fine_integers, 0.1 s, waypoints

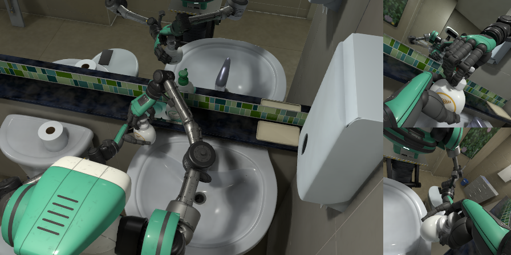R 504 -1 1142, 0 0 -100, -64 77 0, 39, tips 15 22 124, 21 75 125, 4 76 125, -13 71 122, -27 72 109. L 505 -5 1081, 37 -89 -27, -93 -32 -19, 72, tips 16 -1 125, 20 -89 126, 3 -86 125, -13 -85 121, -27 -87 110. Base. Camera -324 -346 2310, 58 11 -80, 20 -98 1
50362,-106,114162,10748,-29512,21,3909,1547,2167,12370,2120,7535,12538,375,7617,12519,-1284,7059,12187,-2736,7181,10940,50485,-521,108118,16472,-13614,14260,7208,1590,-61,12548,2006,-8889,12576,340,-8647,12528,-1316,-8545,12128,-2749,-8699,10991,0,0,0

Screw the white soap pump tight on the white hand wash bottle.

50325,21,114072,1103,-31390,96,2409,1854,5339,11378,2016,5336,12038,388,6217,12219,-1284,6755,12187,-2736,6973,10940,50522,-582,108201,18612,-11966,15662,5766,1617,-3578,12351,2015,-7614,12619,397,-7431,12428,-1255,-8130,12100,-2795,-8838,10942,-10,-51,1
